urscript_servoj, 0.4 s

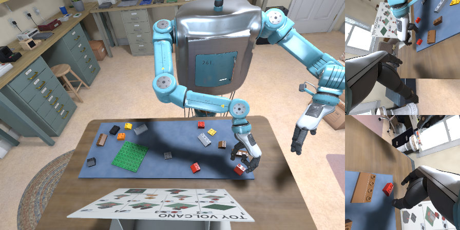R joints 80 5 -87 77 32 -69 34, 593 31 67, 24 -31 -92, 79 62 -1, 34, tips 15 13 124, 15 80 126, 6 44 74. L joints 55 46 -35 108 58 -75 -21, 561 241 156, 28 20 -94, -57 82 0, 96, tips 15 12 123, 21 -106 124, 4 -106 125. Torso joints 275. Base. Camera 884 -182 685, -68 -6 -73, 1 100 -9
servoj([1.3906, 0.0906, -1.5130, 1.3488, 0.5538, -1.2065, 0.5998]) # right
rq_move(165) # right
set_thumb([0.015, 0.013, 0.124]) # right
set_index([0.015, 0.080, 0.126]) # right
set_middle([0.006, 0.044, 0.074]) # right
servoj([0.9517, 0.8107, -0.6160, 1.8849, 1.0165, -1.3006, -0.3629]) # left
rq_move(0) # left
set_thumb([0.015, 0.012, 0.123]) # left
set_index([0.021, -0.106, 0.124]) # left
set_middle([0.004, -0.106, 0.125]) # left
set_torso([0.275])
set_base([0.000, 0.000, 0.0000])

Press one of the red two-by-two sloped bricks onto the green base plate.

servoj([1.3861, 0.0891, -1.5133, 1.3428, 0.5523, -1.1861, 0.5883]) # right
set_index([0.015, 0.080, 0.125]) # right
servoj([0.9511, 0.8114, -0.6153, 1.8845, 1.0177, -1.2996, -0.3638]) # left
